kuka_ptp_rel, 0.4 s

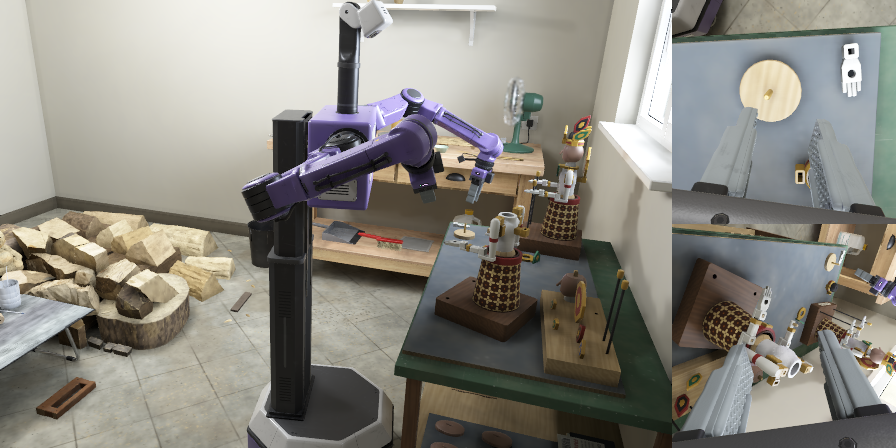R joints 107 125 101 119 101 124 140, 269 -406 426, 21 74 -63, -22 67 71, 50. L joints 115 57 41 82 -42 -91 17, 499 424 160, -20 1 -98, 42 91 -7, 40. Torso joints 769. Base. Camera 193 -1574 750, -10 93 -34, 99 11 3

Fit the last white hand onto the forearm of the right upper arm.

R: PTP_REL {A1 -0.02, A2 0.12, A3 0.02, A4 -0.02, A5 -0.03, A6 0.11, A7 -0.17}
L: PTP_REL {A1 -10.16, A2 -3.85, A3 -2.21, A4 -16.07, A5 4.77, A6 4.20, A7 -1.36}
